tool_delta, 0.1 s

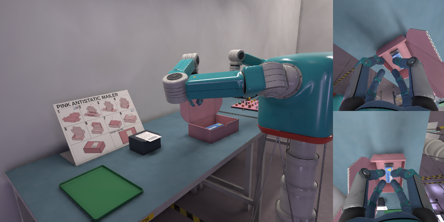R 369 268 1287, -13 99 -7, -13 -8 -99, 20, tips 0 -18 121, 16 0 121, 0 15 120, -17 0 121. L 132 270 1094, 10 99 11, -79 1 61, 27, tips 0 21 123, 20 0 122, 0 -20 122, -19 0 122. Base. Camera 1282, -1 27 96, 100 5 0

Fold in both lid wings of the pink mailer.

R486480485497502513510t500496501i506500503m500506503r495500503 L499528487505498553503t500501501i502500501m500498501r498500501 B500500500
